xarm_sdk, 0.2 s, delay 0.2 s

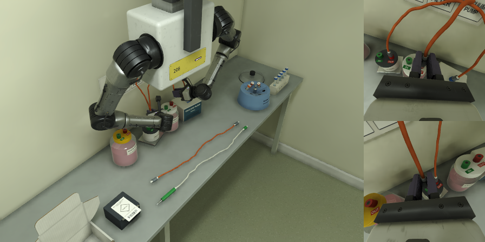R -207 38 1022, -91 26 -32, 28 96 0, 15. L -220 240 1050, -90 -29 -32, -30 95 0, 15. Base. Camera 863 -844 2086, -54 56 -63, 72 69 1
right.set_servo_cartesian([-207.1, 38.2, 1022.4, -179.8, -71.4, 163.8])
right.set_gripper_position(138)
left.set_servo_cartesian([-219.5, 240.0, 1049.8, -180.0, -71.6, -162.3])
left.set_gripper_position(137)
base.move(0.0, 0.0, 0.0)

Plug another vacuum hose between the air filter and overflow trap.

right.set_servo_cartesian([-230.4, 44.9, 969.4, -179.7, -74.4, 165.0])
right.set_gripper_position(2)
left.set_servo_cartesian([-242.8, 232.4, 1029.4, -179.9, -74.2, -164.4])
left.set_gripper_position(2)
base.move(0.1, 0.1, 0.0)
